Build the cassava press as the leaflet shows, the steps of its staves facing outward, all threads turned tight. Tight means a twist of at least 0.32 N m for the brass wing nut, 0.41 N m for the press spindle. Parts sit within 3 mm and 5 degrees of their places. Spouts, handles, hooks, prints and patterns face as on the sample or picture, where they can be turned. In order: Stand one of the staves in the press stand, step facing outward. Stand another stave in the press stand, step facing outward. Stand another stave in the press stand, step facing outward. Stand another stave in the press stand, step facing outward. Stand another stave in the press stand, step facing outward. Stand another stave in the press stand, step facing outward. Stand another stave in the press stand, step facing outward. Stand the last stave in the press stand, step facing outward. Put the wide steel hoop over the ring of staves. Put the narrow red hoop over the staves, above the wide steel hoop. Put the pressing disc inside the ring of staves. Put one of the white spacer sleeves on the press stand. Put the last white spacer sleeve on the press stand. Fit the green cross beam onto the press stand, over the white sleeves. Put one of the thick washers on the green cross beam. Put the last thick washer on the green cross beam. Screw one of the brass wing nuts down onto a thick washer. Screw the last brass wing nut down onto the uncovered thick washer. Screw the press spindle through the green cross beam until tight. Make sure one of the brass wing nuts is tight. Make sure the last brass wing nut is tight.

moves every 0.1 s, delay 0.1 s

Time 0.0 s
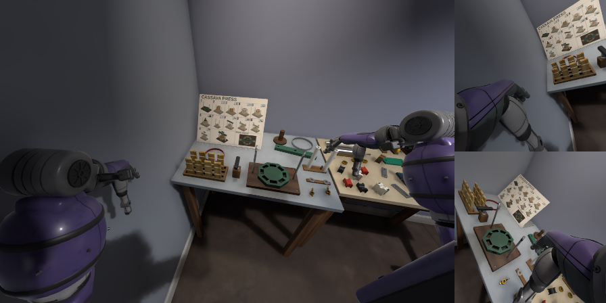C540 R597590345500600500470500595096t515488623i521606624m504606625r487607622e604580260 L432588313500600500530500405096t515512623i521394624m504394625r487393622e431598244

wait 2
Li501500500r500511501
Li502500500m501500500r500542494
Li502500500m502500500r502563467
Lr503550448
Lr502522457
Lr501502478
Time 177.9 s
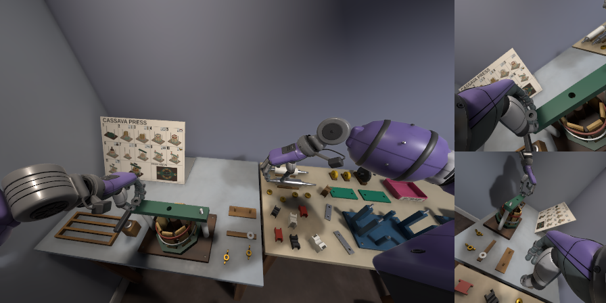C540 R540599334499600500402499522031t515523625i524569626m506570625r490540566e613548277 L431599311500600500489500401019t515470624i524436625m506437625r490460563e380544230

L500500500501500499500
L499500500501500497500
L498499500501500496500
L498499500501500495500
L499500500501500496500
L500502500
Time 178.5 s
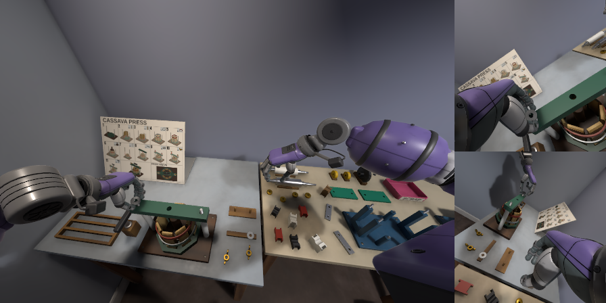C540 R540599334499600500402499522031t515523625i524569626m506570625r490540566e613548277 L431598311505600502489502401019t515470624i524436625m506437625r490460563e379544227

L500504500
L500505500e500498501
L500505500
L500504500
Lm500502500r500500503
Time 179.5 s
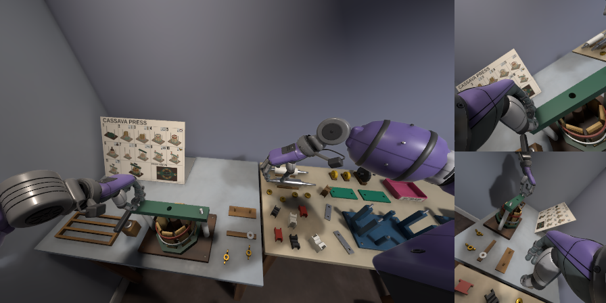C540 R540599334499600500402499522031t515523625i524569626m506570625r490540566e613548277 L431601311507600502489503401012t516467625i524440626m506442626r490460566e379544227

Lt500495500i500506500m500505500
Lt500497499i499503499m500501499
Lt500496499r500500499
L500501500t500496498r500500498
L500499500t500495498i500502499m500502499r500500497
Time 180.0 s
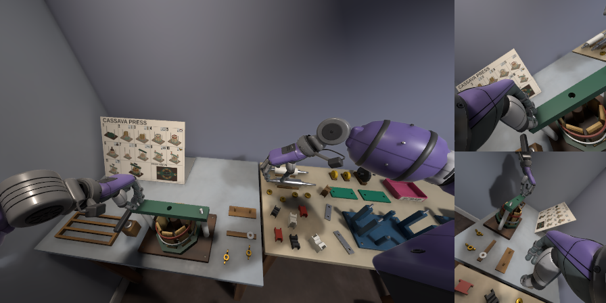C540 R540599334499600500402499522031t515523625i524569626m506570625r490540566e613548277 L431601311507600502489503401003t515464625i523446626m506446625r490460565e379544227

L500497500t500497499
L500496500
L500496500m500502500
hold
hold
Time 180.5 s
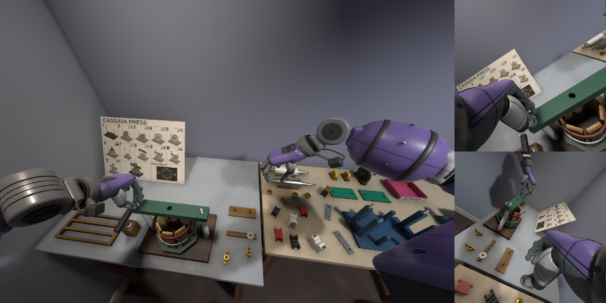C540 R540599334499600500402499522031t515523625i524569626m506570625r490540566e613548277 L431600311507600502489503401002t515463624i524446625m506446625r490460563e379543227

hold
hold
hold
hold
hold
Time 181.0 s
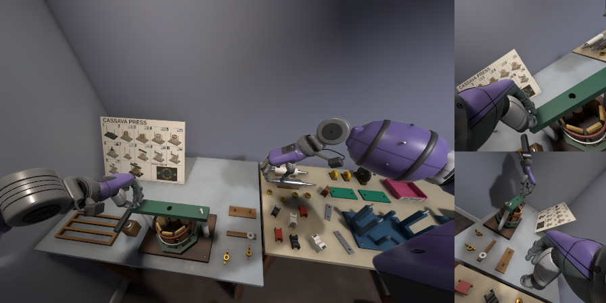C540 R540599334499600500402499522031t515523625i524569626m506570625r490540566e613548277 L431600311507600502489503401002t515463624i524446625m506447626r490460563e379543227

hold
hold
hold
L501499502501500500500
L502498503
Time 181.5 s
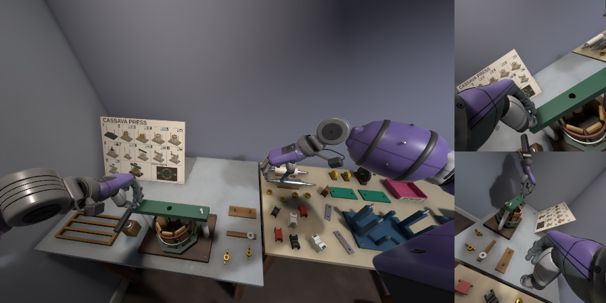C540 R540599334499600500402499522031t515523625i524569626m506570625r490540566e613548277 L431600311507600502489503401002t515463624i524446625m506447626r490460563e379543227

L503497505502500499500
L504497507
L503497506502500500500
L502498505502500500500
L501501504t502490498
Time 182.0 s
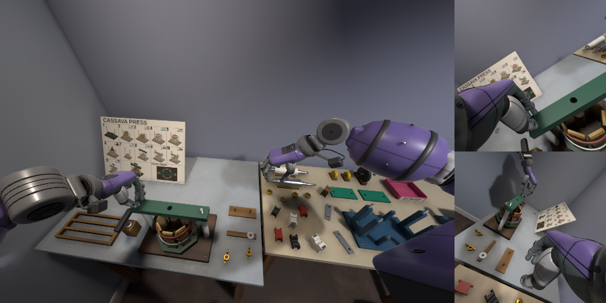C540 R540599334499600500402499522031t515523625i524569626m506570625r490540566e614548277 L432599313507600505489505401008t513470626i524447625m506448625r490460563e379544228

L501504503
L501505502
L501506502
hold
L499503503
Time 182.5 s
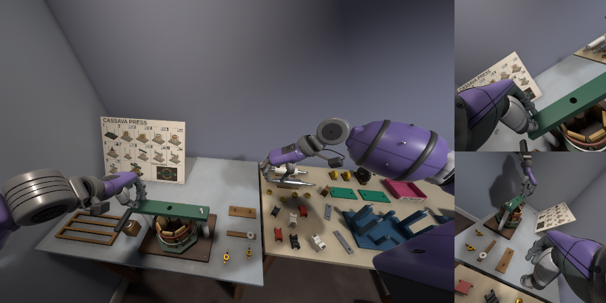C540 R540599334499600500402499522031t515523625i524569626m506570625r490540566e613548277 L433600314507600505489506401008t514471626i524447625m506448625r490460563e379545228

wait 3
L499501502
L499499502
L499497502
L499496503
hold
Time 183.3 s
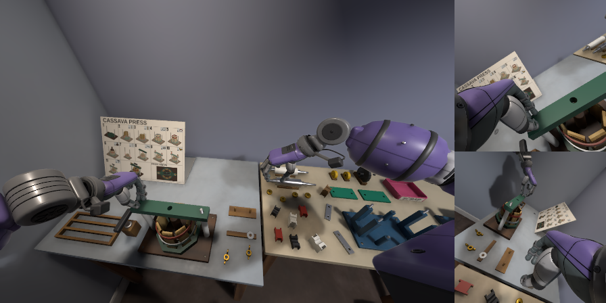C540 R540599334499600500402499522031t515523625i524569626m506570625r490540566e613548277 L433600313508600505489506401008t515470626i524447625m506448625r490460563e379545228

hold
hold
L499499502
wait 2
L499497502
L499495502
L499491502
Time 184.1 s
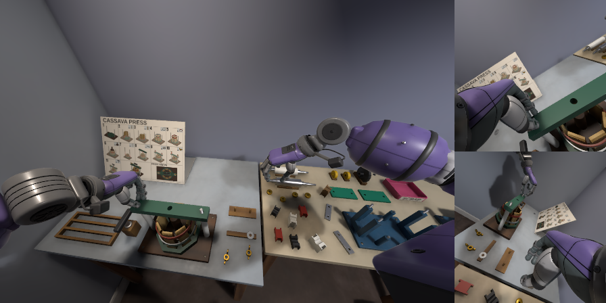C540 R540599334499600500402499522031t515523625i524569626m506570625r490540566e613548277 L433599314508600505489506401006t516469626i524447625m506448625r490460563e379544228

L498489502
L498491500i500501500
L499494500
L500493500
L501491500
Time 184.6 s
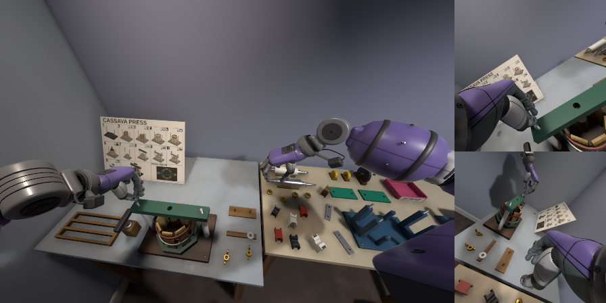C540 R540599334499600500402499522031t515523625i524569626m506570625r490540566e613548277 L432595314507600506489506401000t515460624i524448625m506448625r490460563e379543228

L500489500
L500490500
hold
hold
L500500499
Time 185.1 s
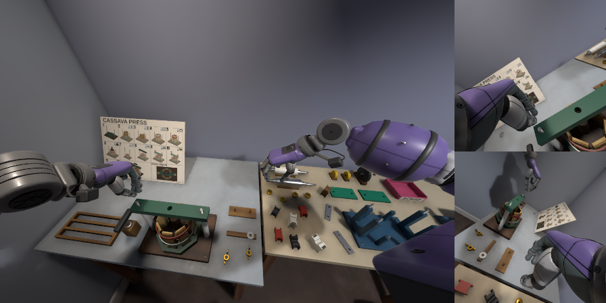C540 R540599334499600500402499522031t515523625i524569626m506570625r490540566e613548277 L433590314507600506489506401000t515460624i524448625m506448625r490460563e379541228

hold
L500500500
Lt500505501i501492502m500503497
Lt499520503i501475504m499511485
Lt500535503i498463503m499513466r500500501
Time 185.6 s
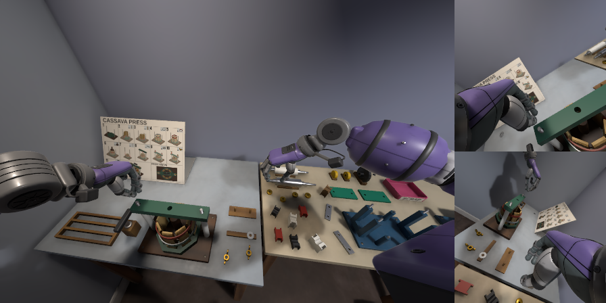C540 R540599334499600500402499522031t515523625i524569626m506570625r490540566e613548277 L433590314507600506489506401001t515463624i524443626m506450623r490460563e379541228

Lt500543499i491461498m500505458r500500503
Lt501533496i492472495m501497468r500500503
Lt500519496i494484495
hold
hold
